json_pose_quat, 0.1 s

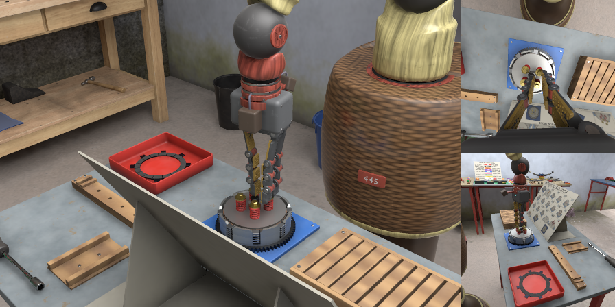R 472 -98 103, -1 0 -100, -3 100 0, 16. Camera 1154 331 620, -71 -51 -49, -57 82 -3
{"arm": {"position": [0.472, -0.098, 0.103], "rotation": [0.003, 0.017, -1.000, -0.002], "gripper": 0.016}}

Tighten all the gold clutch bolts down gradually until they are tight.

{"arm": {"position": [0.490, -0.101, 0.103], "rotation": [0.004, 0.078, -0.997, -0.002]}}
